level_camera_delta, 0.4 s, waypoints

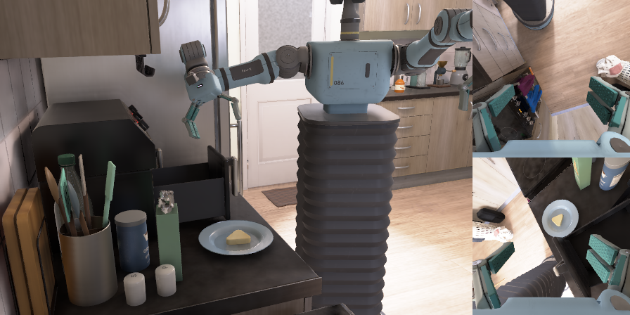R -58 227 1065, 28 84 -47, -90 40 18, 120. L 571 163 903, 0 100 0, 100 0 -5, 120. Camera 500, -1 28 96, 100 2 0

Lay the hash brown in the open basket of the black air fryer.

R501517483499490504500 L500500500
